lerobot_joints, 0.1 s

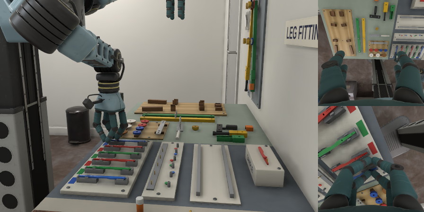R joints 59 49 -106 130 48 -75 -62, 263 -135 30, 0 0 -100, -88 47 0, 0, tips 19 -5 131, 19 8 130, -19 8 131, -19 -7 131. L joints 115 39 -92 102 -68 99 -25, 434 126 386, 0 0 -100, 0 -100 0, 112, tips 19 66 131, 19 -66 131, -19 -66 131, -19 66 131. Torso joints 777. Base. Camera 515 -957 316, -13 97 -23, 99 13 -1
{"right_j1.pos": 59.2, "right_j2.pos": 48.9, "right_j3.pos": -106.2, "right_j4.pos": 130.0, "right_j5.pos": 47.9, "right_j6.pos": -75.5, "right_j7.pos": -62.1, "right_grip.pos": 0, "right_thumb_x.pos": 18.6, "right_thumb_y.pos": -5.1, "right_thumb_z.pos": 131.1, "right_index_x.pos": 18.6, "right_index_y.pos": 8.2, "right_index_z.pos": 130.4, "right_middle_x.pos": -18.6, "right_middle_y.pos": 7.8, "right_middle_z.pos": 131.2, "right_ring_x.pos": -18.6, "right_ring_y.pos": -6.8, "right_ring_z.pos": 131.3, "left_j1.pos": 114.7, "left_j2.pos": 38.7, "left_j3.pos": -92.2, "left_j4.pos": 102.4, "left_j5.pos": -68.2, "left_j6.pos": 98.7, "left_j7.pos": -25.0, "left_grip.pos": 100, "left_thumb_x.pos": 18.6, "left_thumb_y.pos": 66.1, "left_thumb_z.pos": 131.0, "left_index_x.pos": 18.6, "left_index_y.pos": -66.1, "left_index_z.pos": 131.0, "left_middle_x.pos": -18.6, "left_middle_y.pos": -66.1, "left_middle_z.pos": 131.0, "left_ring_x.pos": -18.6, "left_ring_y.pos": 66.1, "left_ring_z.pos": 131.0, "t1.pos": 777.4, "forward.pos": 0.0, "left.pos": 0.0, "turn_left.pos": 0.0}

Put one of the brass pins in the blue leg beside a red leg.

{"right_j1.pos": 61.3, "right_j2.pos": 48.7, "right_j3.pos": -108.3, "right_j4.pos": 129.7, "right_j5.pos": 48.5, "right_j6.pos": -74.2, "right_j7.pos": -72.0, "right_grip.pos": 0, "right_thumb_x.pos": 18.6, "right_thumb_y.pos": -2.8, "right_thumb_z.pos": 130.1, "right_index_x.pos": 18.6, "right_index_y.pos": 6.0, "right_index_z.pos": 129.5, "right_middle_x.pos": -18.6, "right_middle_y.pos": 4.2, "right_middle_z.pos": 129.7, "right_ring_x.pos": -18.6, "right_ring_y.pos": -3.3, "right_ring_z.pos": 130.0, "left_j1.pos": 114.6, "left_j2.pos": 38.8, "left_j3.pos": -92.3, "left_j4.pos": 102.5, "left_j5.pos": -68.3, "left_j6.pos": 98.6, "left_j7.pos": -25.0, "left_grip.pos": 100, "left_thumb_x.pos": 18.6, "left_thumb_y.pos": 66.1, "left_thumb_z.pos": 131.0, "left_index_x.pos": 18.6, "left_index_y.pos": -66.1, "left_index_z.pos": 131.0, "left_middle_x.pos": -18.6, "left_middle_y.pos": -66.1, "left_middle_z.pos": 131.0, "left_ring_x.pos": -18.6, "left_ring_y.pos": 66.1, "left_ring_z.pos": 131.0, "t1.pos": 778.2, "forward.pos": -0.1, "left.pos": 0.0, "turn_left.pos": 0.0}
